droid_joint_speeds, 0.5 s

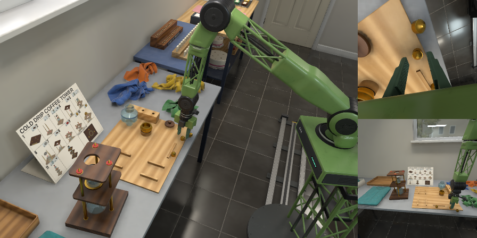R joints 19 60 117 0 3 -79, 709 -227 40, 0 0 -100, -87 49 0, 41. Torso joints 816. Base. Camera 816 1062 1189, -4 -78 -63, -99 -3 10

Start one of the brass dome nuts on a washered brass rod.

[0.00, 0.07, -0.03, -0.02, -0.05, 0.00, 0.61, 0.000, 0.000, 0.000, 0.000]
